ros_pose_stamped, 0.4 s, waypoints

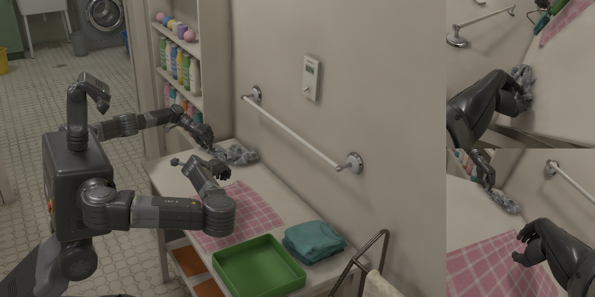R 524 30 841, 25 17 -95, 78 54 30, 30, tips 16 24 124, 21 69 126, 4 70 126, -13 70 122, -28 72 109. L 658 400 763, 36 -32 -87, -34 83 -45, 9, tips 16 -30 124, 16 -63 125, 6 -44 74, -10 -40 66, -22 -39 59. Base. Camera -72 -1310 1841, 37 78 -50, 90 -44 -2
right_pose: {position: {x: 0.5242, y: 0.0300, z: 0.8413}, orientation: {x: 0.458, y: 0.876, z: 0.135, w: 0.071}}
right_gripper: {position: 0.0300}
right_thumb: {thumb_x: 0.0156, thumb_y: 0.0244, thumb_z: 0.1244}
right_index: {index_x: 0.0210, index_y: 0.0691, index_z: 0.1255}
right_middle: {middle_x: 0.0039, middle_y: 0.0697, middle_z: 0.1257}
right_ring: {ring_x: -0.0126, ring_y: 0.0697, ring_z: 0.1217}
right_little: {little_x: -0.0280, little_y: 0.0724, little_z: 0.1090}
left_pose: {position: {x: 0.6582, y: 0.4005, z: 0.7633}, orientation: {x: -0.212, y: 0.945, z: -0.203, w: 0.146}}
left_gripper: {position: 0.0086}
left_thumb: {thumb_x: 0.0156, thumb_y: -0.0296, thumb_z: 0.1239}
left_index: {index_x: 0.0159, index_y: -0.0628, index_z: 0.1246}
left_middle: {middle_x: 0.0062, middle_y: -0.0437, middle_z: 0.0738}
left_ring: {ring_x: -0.0098, ring_y: -0.0401, ring_z: 0.0657}
left_little: {little_x: -0.0216, little_y: -0.0394, little_z: 0.0592}
base: {forward: 0.0000, left: 0.0000, turn_left: 0.000}

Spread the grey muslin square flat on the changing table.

right_pose: {position: {x: 0.5240, y: 0.0300, z: 0.8414}, orientation: {x: 0.458, y: 0.876, z: 0.135, w: 0.071}}
right_thumb: {thumb_x: 0.0155, thumb_y: 0.0245, thumb_z: 0.1244}
right_index: {index_x: 0.0210, index_y: 0.0693, index_z: 0.1256}
right_middle: {middle_x: 0.0039, middle_y: 0.0701, middle_z: 0.1257}
right_little: {little_x: -0.0279, little_y: 0.0718, little_z: 0.1090}
left_pose: {position: {x: 0.6558, y: 0.4026, z: 0.7619}, orientation: {x: -0.185, y: 0.956, z: -0.183, w: 0.135}}
left_gripper: {position: 0.0042}
left_thumb: {thumb_x: 0.0154, thumb_y: -0.0322, thumb_z: 0.1249}
left_index: {index_x: 0.0157, index_y: -0.0608, index_z: 0.1259}
left_middle: {middle_x: 0.0060, middle_y: -0.0436, middle_z: 0.0747}
left_ring: {ring_x: -0.0098, ring_y: -0.0399, ring_z: 0.0667}
left_little: {little_x: -0.0206, little_y: -0.0395, little_z: 0.0595}
base: {forward: 0.0001, left: 0.0002, turn_left: 0.000}
